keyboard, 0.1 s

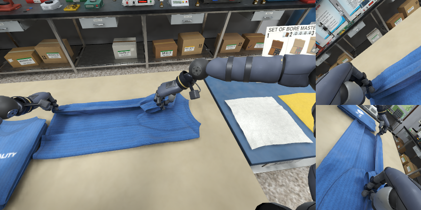R 30 464 398, -4 100 1, -99 -4 10, 0, tips 11 58 116, 23 50 123, 4 63 128, -13 53 122, -28 54 109. L -473 491 406, -2 98 17, 13 17 -98, 0, tips 13 -61 115, 21 -48 122, 2 -57 126, -12 -50 122, -28 -52 109. Base. Head -7 49. Camera 545, 0 75 66, 100 0 0

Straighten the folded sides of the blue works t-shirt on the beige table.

R> a1 f4 s5 L> f2 s2
